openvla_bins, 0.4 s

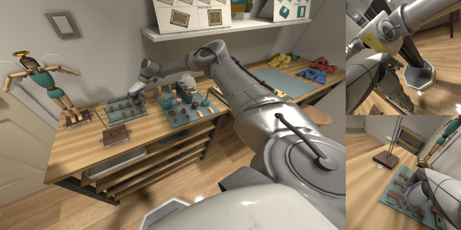R -201 -55 693, 6 78 62, -90 31 -31, 13, tips 15 30 134, 16 71 135, 6 47 81, -11 43 71. L -435 205 193, 0 69 72, -95 -24 22, 104, tips 9 10 133, 25 -112 135, 6 -113 135, -11 -113 131. Base. Head -26 46. Camera 500, 0 -69 -72

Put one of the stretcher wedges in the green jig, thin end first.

127 135 136 128 126 128 34 128 128 128 128 128 128 128 128 128 128 128 128 128 128 128 128 128 128 255 128 128 128 128 128 128 128 128 128 128 128 128 128 128 128 128 128
